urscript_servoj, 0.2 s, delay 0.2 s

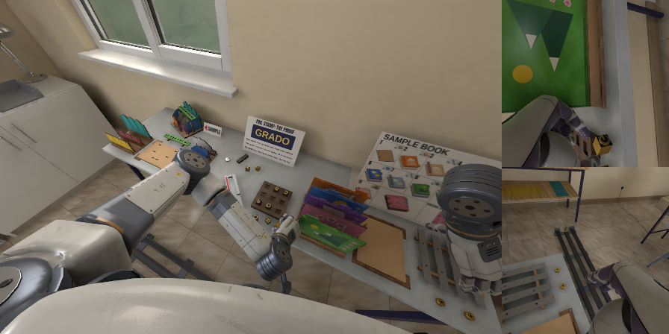R joints -22 119 4 139 -90 93 34, 298 -431 1007, 30 -27 -92, -86 -49 -14, 96, tips 15 -12 123, 21 106 124, 4 106 125, -13 107 122, -28 104 102. L joints 65 4 -123 113 2 -90 58, 375 -59 798, 56 33 -76, -51 86 0, 15, tips 15 -26 124, 15 -68 125, 7 -43 74, -10 -40 66, -21 -39 59. Torso joints 719. Base. Head 10 50. Camera 126 13 1426, 63 11 -77, 17 -99 0
servoj([-0.3756, 2.0719, 0.0718, 2.4195, -1.5661, 1.6186, 0.6003]) # right
rq_move(0) # right
set_thumb([0.015, -0.012, 0.123]) # right
set_index([0.021, 0.106, 0.124]) # right
set_middle([0.004, 0.106, 0.125]) # right
set_ring([-0.013, 0.107, 0.122]) # right
set_little([-0.028, 0.104, 0.102]) # right
servoj([1.1416, 0.0637, -2.1528, 1.9778, 0.0272, -1.5781, 1.0199]) # left
rq_move(215) # left
set_thumb([0.015, -0.026, 0.124]) # left
set_index([0.015, -0.068, 0.125]) # left
set_middle([0.007, -0.043, 0.074]) # left
set_ring([-0.010, -0.040, 0.066]) # left
set_little([-0.021, -0.039, 0.059]) # left
set_torso([0.719])
set_base([0.000, 0.000, 0.0000])
set_head([0.1663, 0.8745])

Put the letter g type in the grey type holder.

servoj([-0.3764, 2.0717, 0.0718, 2.4195, -1.5669, 1.6181, 0.6008]) # right
servoj([1.0623, 0.0815, -2.1348, 1.9184, -0.0353, -1.5532, 0.9861]) # left
set_base([0.000, 0.000, -0.0002])
set_head([0.1637, 0.8746])
